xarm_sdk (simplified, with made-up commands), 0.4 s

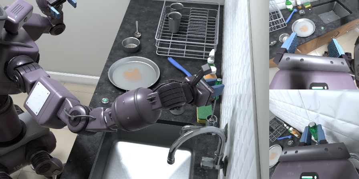R 615 -846 416, 96 -10 -25, -10 -99 0, 21. L 491 33 316, 24 -90 -37, -97 -21 -11, 94. Camera -43 -1399 1210, 38 61 -69, 83 -56 -3
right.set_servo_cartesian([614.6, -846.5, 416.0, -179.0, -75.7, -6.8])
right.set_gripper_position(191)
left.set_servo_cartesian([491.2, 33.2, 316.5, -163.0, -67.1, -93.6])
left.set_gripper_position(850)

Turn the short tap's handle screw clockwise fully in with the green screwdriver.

right.set_servo_cartesian([616.2, -845.2, 412.3, -179.2, -75.7, -6.8])
right.set_gripper_position(7)
left.set_servo_cartesian([491.4, 33.4, 316.0, -163.1, -67.1, -93.5])
